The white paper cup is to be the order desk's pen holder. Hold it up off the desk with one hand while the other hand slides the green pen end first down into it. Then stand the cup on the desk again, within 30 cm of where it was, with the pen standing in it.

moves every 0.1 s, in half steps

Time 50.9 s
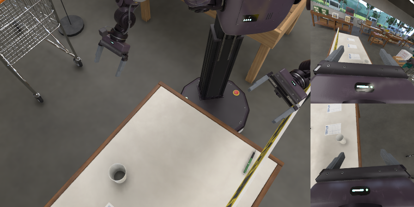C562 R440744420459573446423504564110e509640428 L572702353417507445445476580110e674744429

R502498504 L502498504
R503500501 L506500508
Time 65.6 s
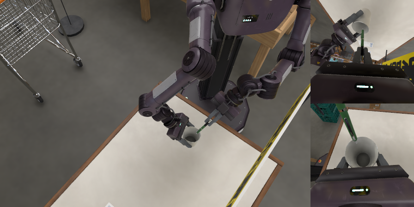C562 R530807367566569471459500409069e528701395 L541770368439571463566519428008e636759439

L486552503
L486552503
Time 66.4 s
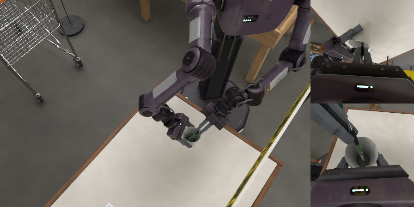C562 R530807366566569471459500409069e528701395 L534792368439571463566519428008e639760440

L499506503
hold
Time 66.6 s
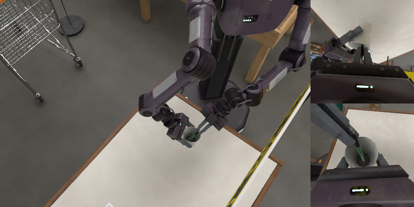C562 R530807367566569471459500409069e528701395 L533793368439570463566519428008e639760440

hold
L503498501500500500532
hold
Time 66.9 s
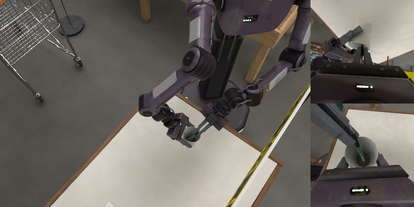C562 R530807367566569471459500409069e528701395 L534793368439570463566519428008e639760440

L502498504
L502498504
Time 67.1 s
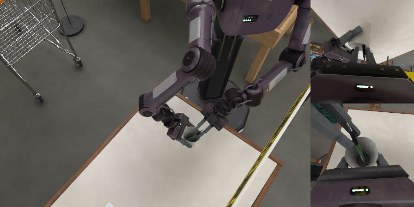C562 R530807366566569471459500409069e528701395 L534793368439570463566519428029e639760440

hold
hold
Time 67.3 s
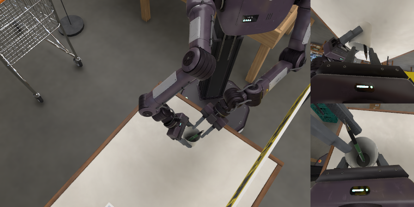C562 R530807367566569471459500409069e528701395 L534793368439570463566519428040e639760440

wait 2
L504496504
L505492506500500500503
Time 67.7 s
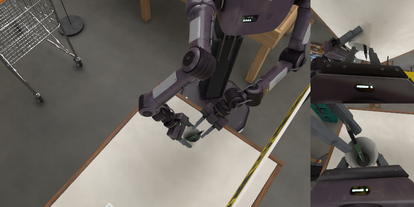C562 R530807366566569471459500409069e528701395 L534792368439570463566519428040e639760440

L509488509
L514482511500500500508
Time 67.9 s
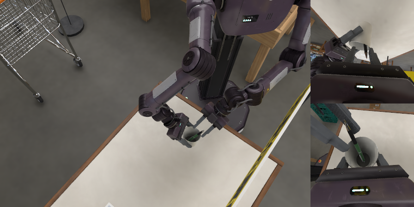C562 R530807366566569471459500409069e528701395 L534791369439571463566519428040e639760440

L518476513
R501498502 L518470518498500501516
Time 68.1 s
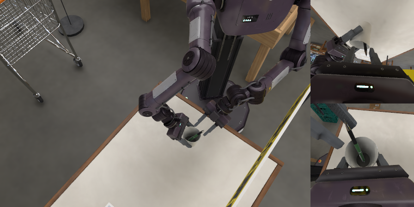C562 R530807367566569471459500409069e528701395 L536789370439571463566519428048e640761441

R495500498500502500500 L517464525
R484502495500504500500 L517458530500500500509
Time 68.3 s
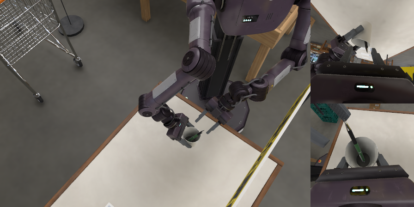C562 R530807366566569470459500409069e527701395 L538785373439570463566519427056e642762443

R464506486500510500500 L511454530
R446508477500516500500 L507456532
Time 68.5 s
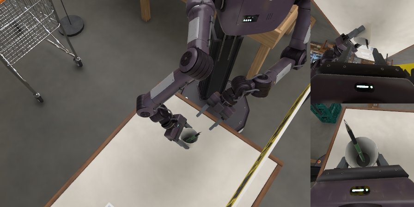C562 R526808365565569468456500410069e524702395 L540780376439570463566519428065e642763444

R429510468498522501500 L505460529
R415510464498528501500 L505468524e489498501
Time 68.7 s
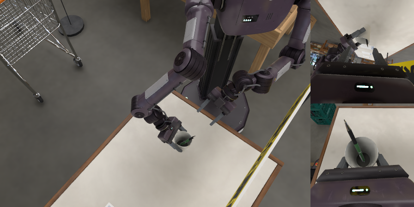C562 R518810361562569463449500414069e519704396 L540776379439570463566519428065e641764446

R409508460500532500500 L505472520
R406508459500534500500 L505478515
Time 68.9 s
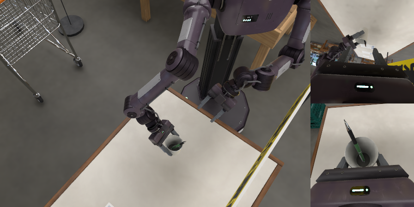C562 R508811356557569456439501421069e513706398 L540773381439570463566519428065e640764446

R407508461498536501500 L505486511
R410506462499538503500e473526513 L504490509
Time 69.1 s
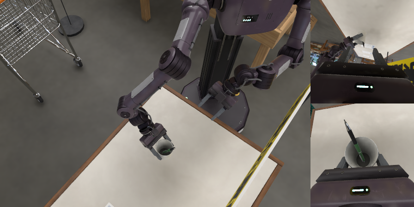C562 R497812352551569449429501430069e507708401 L541772382439570463566519428065e639764447

R412506461499538503500e489536510
R414508462498536501500e495540512
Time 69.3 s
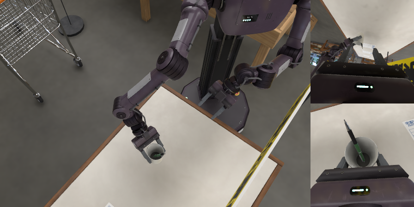C562 R487813347543570442420500440069e506711402 L541771382439570463566519428065e639764447

R415508464498536501500e495540512
R416508466500536500500e499536512
